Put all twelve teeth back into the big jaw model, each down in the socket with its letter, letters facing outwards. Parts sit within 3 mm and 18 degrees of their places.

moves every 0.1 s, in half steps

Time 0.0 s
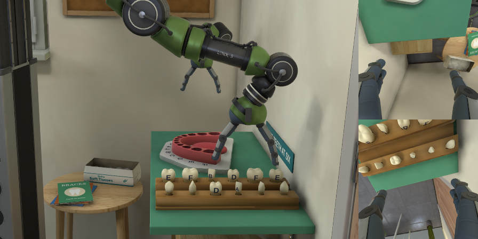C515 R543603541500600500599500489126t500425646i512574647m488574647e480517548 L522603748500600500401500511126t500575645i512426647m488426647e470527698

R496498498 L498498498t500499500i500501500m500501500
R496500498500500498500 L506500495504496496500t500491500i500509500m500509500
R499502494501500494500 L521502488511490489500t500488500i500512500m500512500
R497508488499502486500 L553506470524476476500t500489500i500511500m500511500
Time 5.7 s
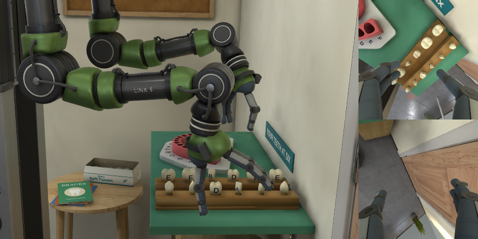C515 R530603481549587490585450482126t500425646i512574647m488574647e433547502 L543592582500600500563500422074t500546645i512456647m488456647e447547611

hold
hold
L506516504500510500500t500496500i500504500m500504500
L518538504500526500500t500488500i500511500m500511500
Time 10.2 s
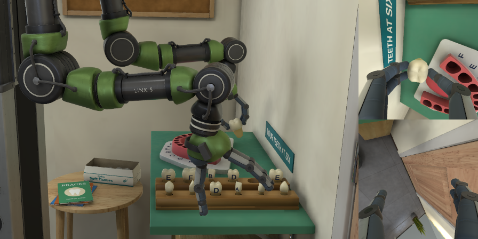C515 R530602481549587490585450482126t500425646i512574647m488574647e433547502 L545607637537593507407537499035t500526645i512474647m488475646e456546615

L460502665555636539500
L462504665544638546500
L462508665534640551500
L462512657520632550500
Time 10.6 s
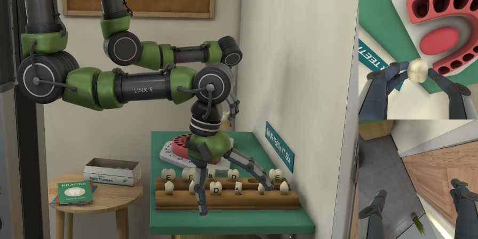C515 R530602481549587490585450482126t500425646i512574647m488574647e433547502 L539607662523597508430511570035t500526645i512474647m488475646e457546618

L466516642508620547500
L474516614501596538500
L481514581498568528500
L488508549497542516500
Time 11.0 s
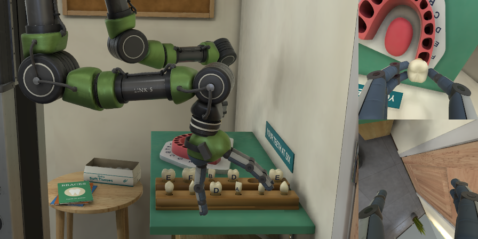C515 R530602481549587490585450482126t500425646i512574647m488574647e433547502 L535610682504600502479499598035t500526645i512474647m488475646e461545623

hold
hold
hold
hold
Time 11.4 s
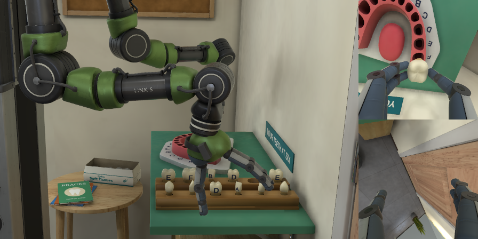C515 R530602481549587490585450482126t500425646i512574647m488574647e433547502 L534611685500600500488500599035t500526645i512474647m488475646e462544624

hold
hold
hold
L500498496
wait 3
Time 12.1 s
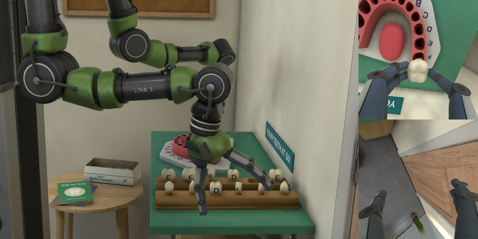C515 R530602481549587490585450482126t500425646i512574647m488574647e433547502 L534611685500600500488500599035t500526645i512474647m488475646e462544624

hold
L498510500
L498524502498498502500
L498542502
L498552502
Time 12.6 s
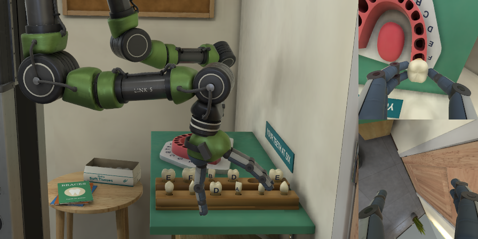C515 R530602481549587490585450482126t500425646i512574647m488574647e433547502 L534614685500600500487500599035t500526645i512474647m488475646e463544625

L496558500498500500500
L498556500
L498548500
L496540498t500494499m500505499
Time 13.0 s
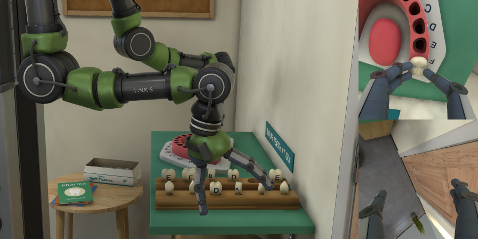C515 R530602481549587490585450482126t500425646i512574647m488574647e433547502 L534623685500600499487501599019t500517643i512481645m488481645e465543626

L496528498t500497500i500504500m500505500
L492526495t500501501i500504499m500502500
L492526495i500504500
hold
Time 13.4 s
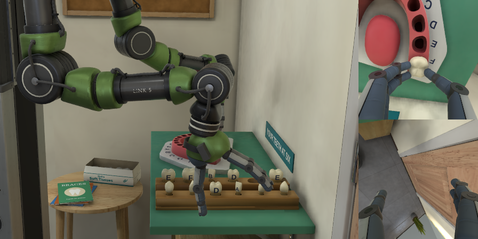C515 R530603481549587490585450482126t500425646i512574647m488574647e433547502 L534625685500600500487500599029t500523644i512476646m488478646e466543626

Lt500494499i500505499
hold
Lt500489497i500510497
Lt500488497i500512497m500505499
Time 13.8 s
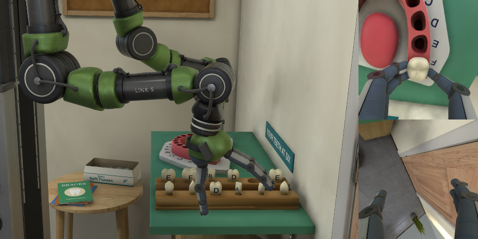C515 R531602481549587490585450482126t500425646i512574647m488574647e433547502 L534628685500600499487501599033t500525645i512473648m488478646e466543627

hold
Lt500493498i500508498m500504499
Lt500499500i500501500m500501500
L498496498t500501500i500499500m500499500
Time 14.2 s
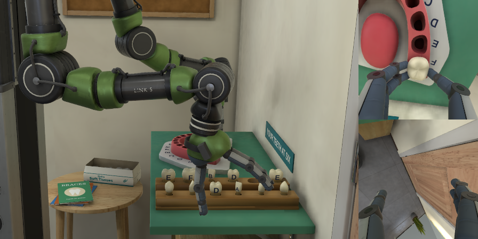C515 R530602481549587490585450482126t500425646i512574647m488574647e433547502 L534627685500600499487501599033t500525645i512472648m488478646e466543627

Lt500503500i500497500m500497500
L498490500t500504500i500496500m500496500
L498484500t500506500i500494500m500492500
L498470498i500497499m500493500
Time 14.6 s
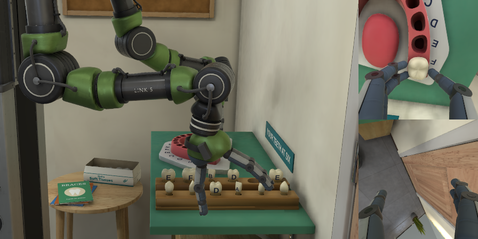C515 R530602481549587490585450482126t500425646i512574647m488574647e433547502 L534626685500600499487501599041t500530645i512469648m488474647e466543626

L501454494
L508444479500500498500t500499500i500503499m500500499
L519448445m500501500
L532460408500502496500i500503500
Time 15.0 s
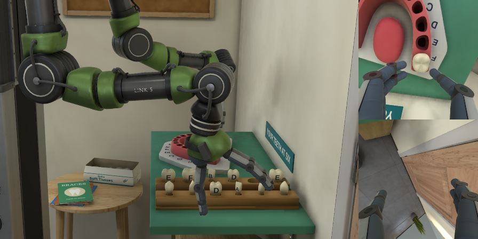C515 R530602481549587490585450482126t500425646i512574647m488574647e433547502 L535619682500600499487501599045t500531645i512469647m488470646e463544624

L545476373498504496500
L553490352499504494500
L558496340499504494500
L558498334497504494500
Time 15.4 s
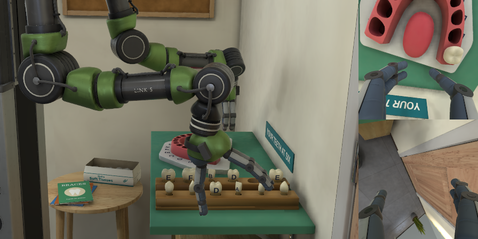C515 R530602481549587490585450482126t500425646i512574647m488574647e433547502 L543616661503600499489501599043t500531645i512470647m488470647e462545619

L558500334497504494500
L560500335497504492500
L560498335
L560498335497502492500
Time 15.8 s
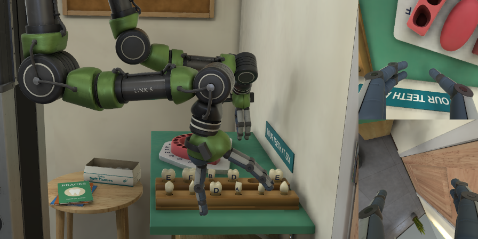C515 R530602481549587490585450482126t500425646i512574647m488574647e433547502 L553616634507600498491502600043t500531645i512470647m488470647e466544613

L561498333497504494500
L560500335497504492500
L560502337497504494500
L555508344497504494500
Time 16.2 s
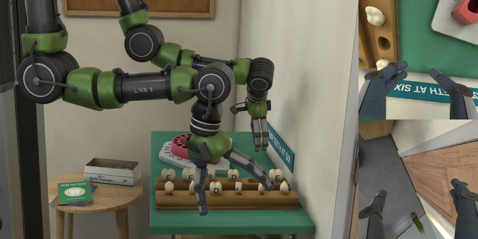C515 R530603481549587490585450482126t500425646i512574647m488574647e433547502 L564617608511599497493504600043t500531645i512470647m488470647e476540606

L550514360497504494500
L540518387
L527516420498502496500
L514510451
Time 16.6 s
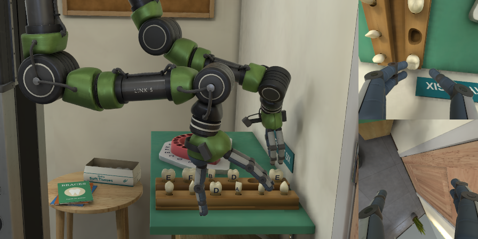C515 R530603481549587490585450482126t500425646i512574647m488574647e433547502 L571619588513599496495505600043t500531645i512470647m488470647e487534597

L506504476
hold
hold
hold
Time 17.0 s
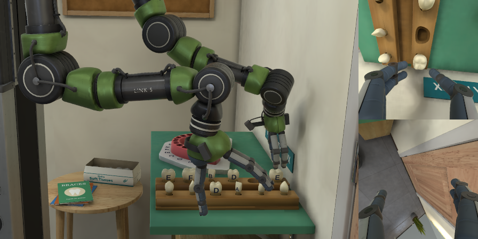C515 R530602481549587490585450482126t500425646i512574647m488574647e433547502 L572620584514599496495505600043t500531645i512470647m488470647e489533596

hold
hold
hold
L498498504
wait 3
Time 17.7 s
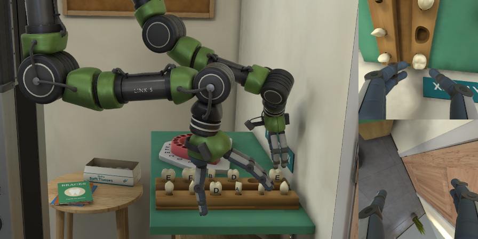C515 R530602481549587490585450482126t500425646i512574647m488574647e433547502 L572620585514599496495505600043t500531645i512470647m488470647e489533596

hold
L498510504
L498522504
L497538506500498500500
L498546504t500496500i500505500m500504500
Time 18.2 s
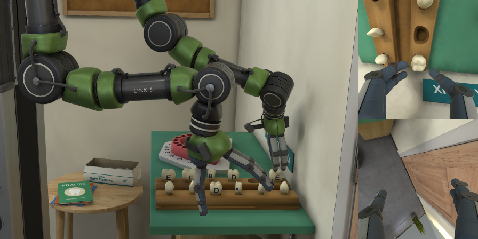C515 R530603481549587490585450482126t500425646i512574647m488574647e433547502 L572623585514599496495505600043t500531645i512470647m488470647e490532596

L496542504t500495500m500505500
L498530502i500505500m500505500
L496518502t500495500i500505500m500505500
Lt500495500i500505500m500505500
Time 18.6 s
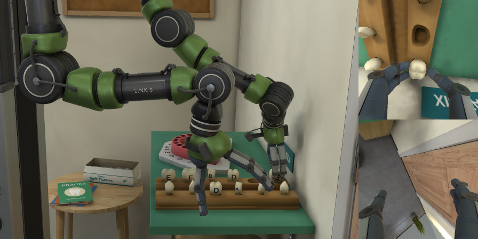C515 R530603481549587490585450482126t500425646i512574647m488574647e433547502 L572629586514599496494505600033t500526645i512476647m488475647e495528594

Lt500495500i500506500m500505500
Lt500499500i500501500m500501500
Lt500496499i500504499m500503499
Lt500492497i500507497m500506498
Lt500489496i500509497m500508497
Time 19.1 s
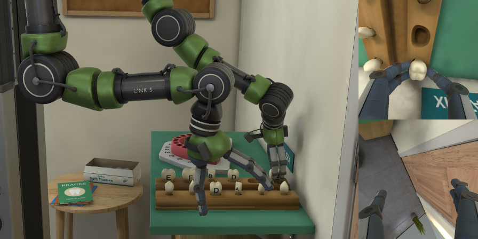C515 R530603481549587490585450482126t500425646i512574647m488574647e433547502 L572629586514599496494505600029t500523645i512477647m488478646e495528594

hold
L498492502t500489497i500510498m500508498
L498478502t500490497
L496450504i500510497
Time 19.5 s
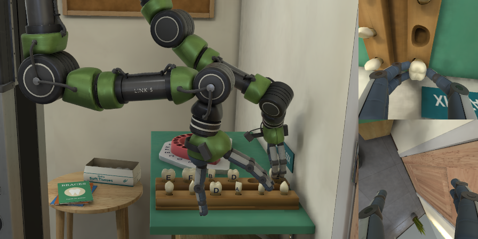C515 R530603481549587490585450482126t500425646i512574647m488574647e433547502 L572628586514599496494505600028t500523645i512477647m488478646e494529594

L491416507500502498500
L476396524500506498500
L448396550500514500500
L417416577500522502500
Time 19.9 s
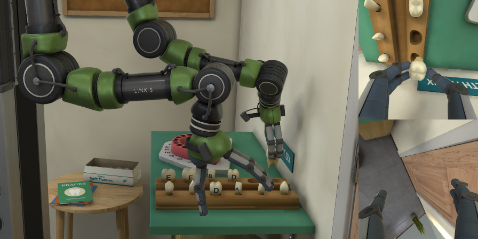C515 R530603481549587490585450482126t500425646i512574647m488574647e433547502 L568613590514599495499505600028t500523645i512478647m488478646e482537599

L395448599500528502500
L382474614500532500500
L377490620500532500500
L375496622502534500500
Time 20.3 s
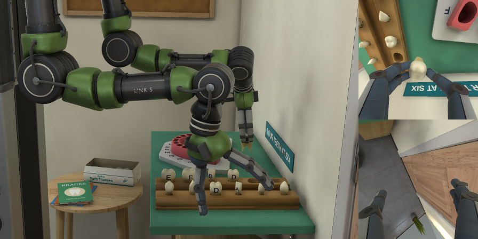C515 R530602481549587490585450482126t500425646i512574647m488574647e433547502 L550608608512599492516506599028t500523645i512478647m488478646e458546609

L375498620502534500500
L375500620502534500500
L378500616500532500500
L384504609500530500500
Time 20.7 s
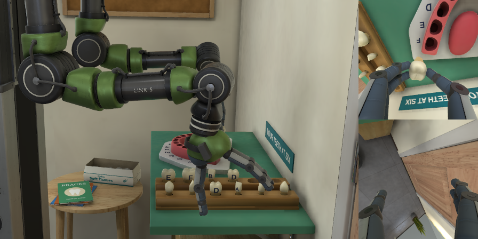C515 R530602481549587490585450482126t500425646i512574647m488574647e433547502 L531609627510599490534506594028t500523645i512478647m488478646e435547612

L397508598502528500500
L419512577502522498500
L443510553502516498500
L465508531
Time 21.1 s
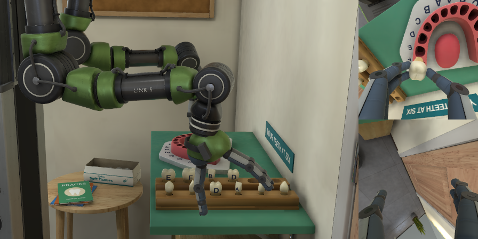C515 R530602481549587490585450482126t500425646i512574647m488574647e434547502 L518610639510599489545505589028t500523645i512478647m488478646e422545607

hold
hold
hold
hold
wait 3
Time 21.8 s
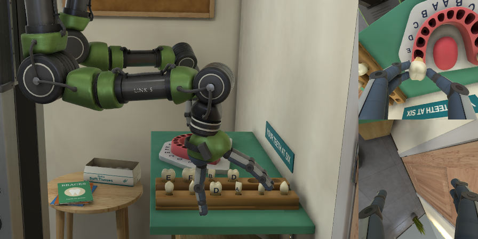C515 R530603481549587490585450482126t500425646i512574647m488574647e434547502 L517611640510599490546505589028t500523645i512478647m488478646e421545606

hold
L498500500
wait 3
L494510497500498500500
L494524497500498502500
L494540497500496502500
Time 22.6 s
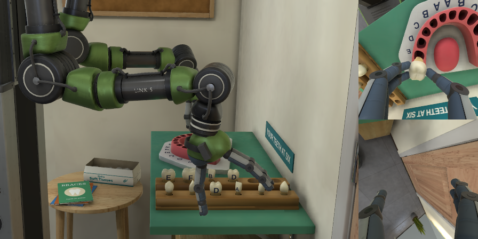C515 R530602481549587490585450482126t500425646i512574647m488574647e434547502 L516613639509599489545505589028t500523645i512478647m488478646e421545606

L496552500
L496558500
L496558500
L496550500
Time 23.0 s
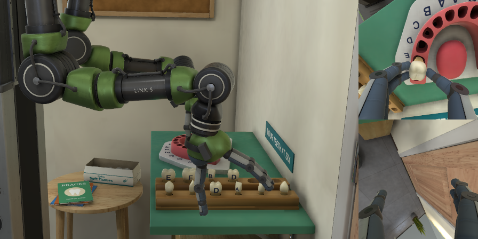C515 R530602481549587490585450482126t500425646i512574647m488574647e434547502 L516622639509599490544506590028t500523645i512478647m488478646e422545607

L496540500
L498528500
L498518500
hold
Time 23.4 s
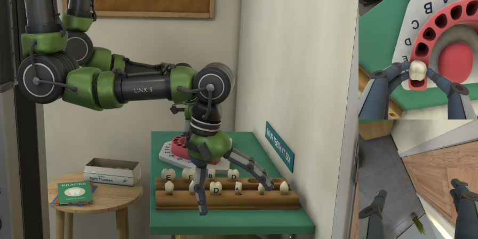C515 R530602481549587490585450482126t500425646i512574647m488574647e434547502 L516627639509599490544506590028t500523645i512478647m488478646e424545607

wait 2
Lt500493498i500507498m500507498
L498498500t500498499i500503499m500502499
L498496500t500501500i500499500m500499500
L498494500t500502500i500498500m500498500
L498486500t500503500i500496500m500496500
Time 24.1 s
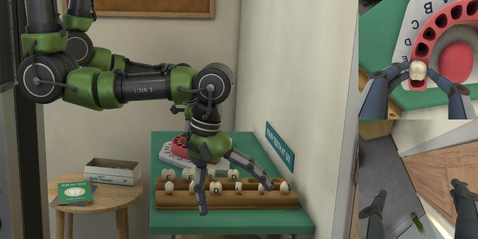C515 R530603481549587490585450482126t500425646i512574647m488574647e434547502 L516627639509599490544505590031t500525645i512476647m488477646e424545607

L498476500t500504500i500496500m500495500
L500460496i500496500
L503446486t500496500i500505499m500504500
L514446453502502502500t500496500i500506499m500505500
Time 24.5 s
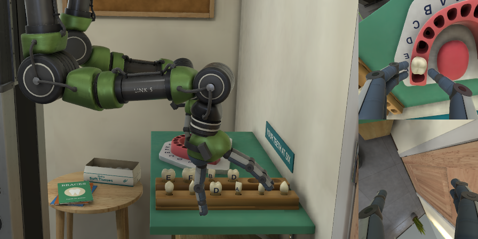C515 R530602481549587490585450482126t500425646i512574647m488574647e434547502 L516622639509599490544505590038t500528645i512473647m488473646e422545607

L525456416504502502500i500505500
L541472375506504504500t500496500i500504500m500505500
L551486348506506504500i500504500m500505500
L557494330506506504500t500496500m500504500
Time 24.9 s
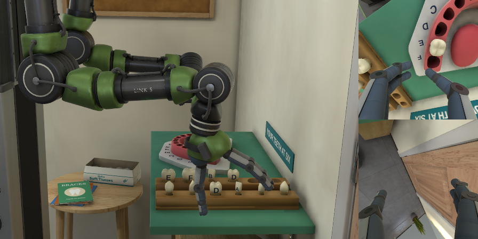C515 R530602481549587490585450482126t500425646i512574647m488574647e434547502 L522616622507599493545503589026t500522645i512479646m488479646e425546612

L559498322506506504500t500499500i500501500m500501500
L558498320506506504500t500495499i500504499m500504499
L558500318505508506500t500499500i500501500m500501500
L558502320505508506500t500496499i500503499m500504499
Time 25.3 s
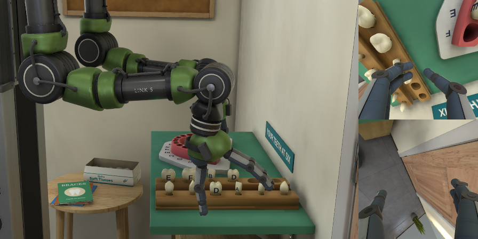C515 R530602481549587490585450482126t500425646i512574647m488574647e434547502 L531616594504600497548501587019t500519645i512483646m488483646e441547612

L557506324505506506500t500500501i500500501m500501500
L550512342504506504500t500501501i500499501m500499501
L542518365504504504500m500498501
L530518402502504504500
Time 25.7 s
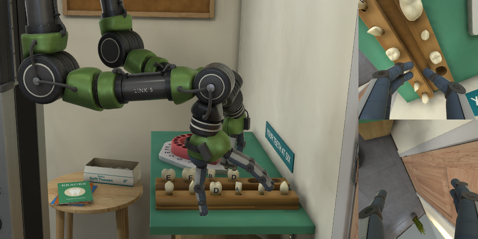C515 R530603481549587490585450482126t500425646i512574647m488574647e433547502 L540618568501600500551500586019t500519645i512482647m488483647e460545600

L519514437
R498498502 L509508469
hold
hold
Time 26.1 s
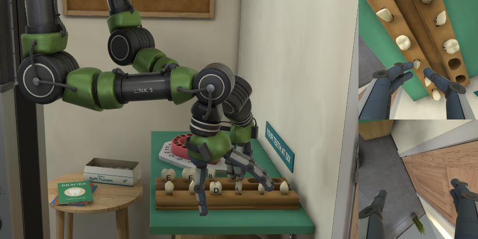C515 R530603481549587490585450482126t500425646i512574647m488574647e433547502 L543620560500600500552500585020t500519646i512482647m488482647e466542594

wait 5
L500500502
hold
hold
L498498502
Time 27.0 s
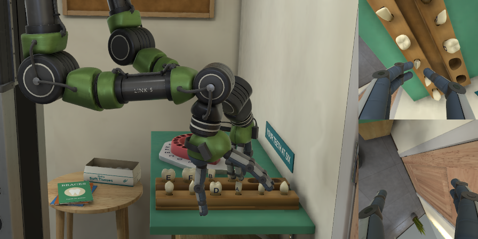C515 R530603481549587490585450482126t500425646i512574647m488574647e433547502 L543621560500600500552500585020t500519646i512482647m488482647e466542594

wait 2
L498510502
L498524502
L498540502500502500500
L498548502t500496500i500505500m500505500
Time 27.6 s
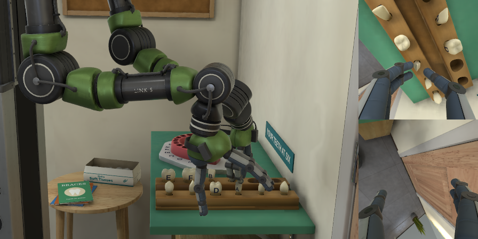C515 R530603481549587490585450482126t500425646i512574647m488574647e433547502 L543624560500600500552500585020t500519646i512482647m488482647e467542594

L498542502t500495500
L498532502t500495500i500506500m500506500
L498518502t500495500i500506500m500506500
L498510500500500498500t500495500i500506500m500506500
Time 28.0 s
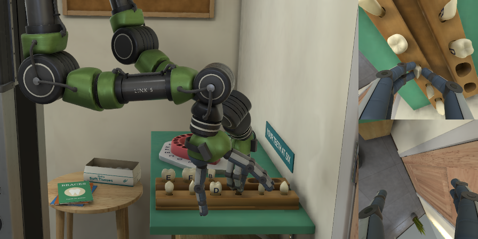C515 R530603481549587490585450482126t500425646i512574647m488574647e433547502 L543630560500600500553500585009t500514646i512487647m488488647e469541592

Lt500499500i500506500m500501500
Lt500497499i500502499m500503499
L498502502t500494497i500504497m500505497
Lt500493497
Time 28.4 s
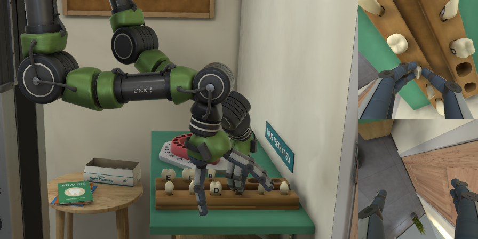C515 R530603481549587490585450482126t500425646i512574647m488574647e433547502 L543630560500600500553499585007t500513646i512489647m488489647e469541592

Li500504498
Lt500495498
L496492502
L496480502
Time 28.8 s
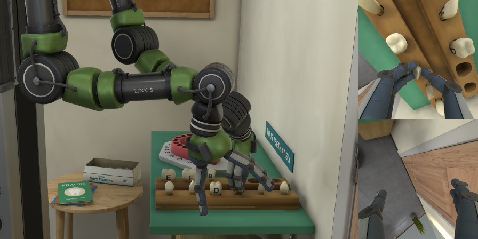C515 R530603481549587490585450482126t500425646i512574647m488574647e433547502 L543630560500600500553499585007t500513645i512489646m488489646e469541592

L496452504498498498500
L496416506495492494500
L488396521491474487500
L478392544486444479500
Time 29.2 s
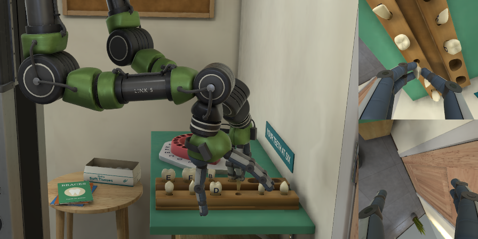C515 R530603481549587490585450482126t500425646i512574647m488574647e433547502 L543620561503600498549500587007t500513645i512489646m488489646e464543596

L468412570480412476500
L460442589472384476500
L455468601468368477500
L453486606464362481500
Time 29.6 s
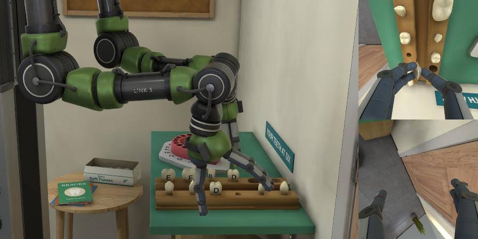C515 R530603481549587490585450482126t500425646i512574647m488574647e433547502 L538608573520598491497510599007t500513645i512489646m488489646e453546605

L453492608463362485500
L453496606461362491500
L453496606460362495500
L455498605460362499500
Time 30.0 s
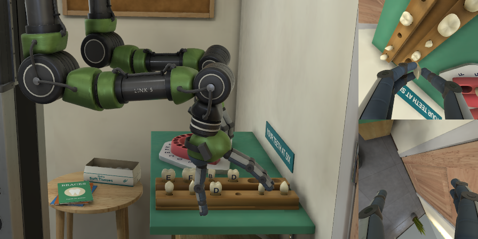C515 R530603481549587490585450482126t500425646i512574647m488574647e434547502 L531607590534593491431532565007t500513645i512489646m488489646e442547612

L455498605460364503500
L455498603459364505500
L455498603461364507500
L455500603461364509500
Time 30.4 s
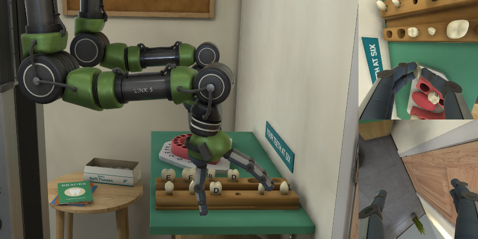C515 R530603481549587490585450482126t500425646i512574647m488574647e434547502 L524607607537593498407537493007t500513645i512489646m488489646e433547613

L457500603463364511500
L457500603465364513500
L457502603467362515500
L457502603469362515500
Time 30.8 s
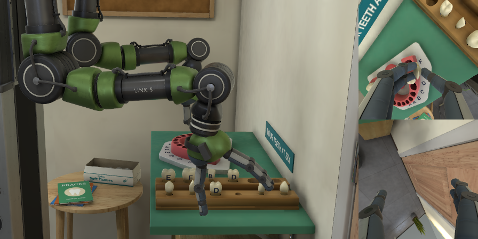C515 R530602481549587490585450482126t500425646i512574647m488574647e434547502 L518607623530595504438523425007t500513645i512489646m488489646e429546608

L457504603471360516500
L457504603471360516500
L457504603473358516500
L457502605475358514500
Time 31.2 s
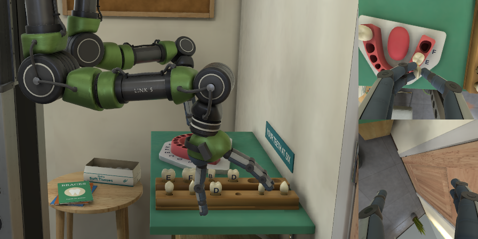C515 R530603481549587490585450482126t500425646i512574647m488574647e434547502 L511608640517598506509505401007t500513645i512489646m488489646e430546604

L457502603479358514500
L457504603483360513500
L460508595485368513500
L465514585489382509500
